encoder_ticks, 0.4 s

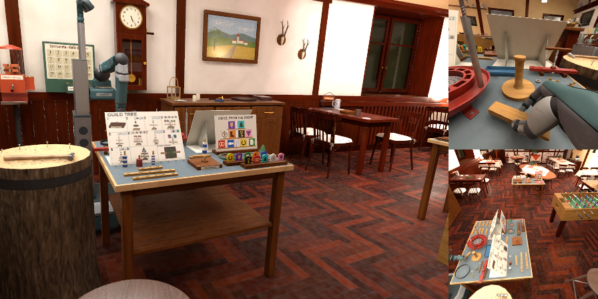R joints 74 65 125 -60 51, 225 -441 804, 55 -22 -80, -38 -93 0, 9, tips 16 30 124, 16 62 125, 6 45 63. Torso joints 724. Base. Camera -241 -2690 1311, 44 86 -25, 89 -44 5
2889,2784,3475,1363,2627,9,16,30,124,16,62,125,6,45,63,724,0,0,2048

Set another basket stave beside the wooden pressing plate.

2889,2825,3447,1350,2627,0,17,38,122,16,55,122,6,45,63,724,0,0,2048
